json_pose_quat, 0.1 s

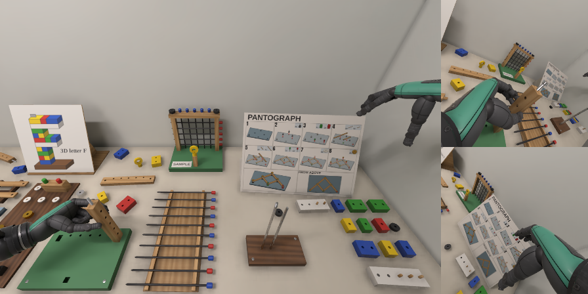R 502 -398 1108, 13 7 -99, 89 44 14, 96, tips 15 -12 123, 21 106 124, 4 106 125, -13 107 122, -28 104 102. L 379 319 897, -1 -96 -29, -100 1 -1, 22, tips 15 -27 125, 24 -64 126, 7 -64 126, -11 -43 56, -22 -42 51. Base. Head 0 35. Camera 122 0 1356, 77 0 -64, 0 -100 0
{"right": {"position": [0.502, -0.398, 1.108], "rotation": [0.036, 0.527, 0.847, 0.061], "gripper": 0.096, "thumb": [0.015, -0.012, 0.123], "index": [0.021, 0.106, 0.124], "middle": [0.004, 0.106, 0.125], "ring": [-0.013, 0.107, 0.122], "little": [-0.028, 0.104, 0.102]}, "left": {"position": [0.379, 0.319, 0.897], "rotation": [0.422, 0.564, -0.572, 0.421], "gripper": 0.022, "thumb": [0.015, -0.027, 0.125], "index": [0.024, -0.064, 0.126], "middle": [0.007, -0.064, 0.126], "ring": [-0.011, -0.043, 0.056], "little": [-0.022, -0.042, 0.051]}, "base": [0.000, 0.000, 0.000], "head": [0.000, 0.618]}

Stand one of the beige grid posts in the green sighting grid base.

{"left": {"position": [0.378, 0.320, 0.895], "rotation": [0.421, 0.565, -0.572, 0.419], "gripper": 0.007, "thumb": [0.015, -0.034, 0.123], "index": [0.024, -0.061, 0.125], "middle": [0.006, -0.060, 0.124], "little": [-0.022, -0.041, 0.051]}}
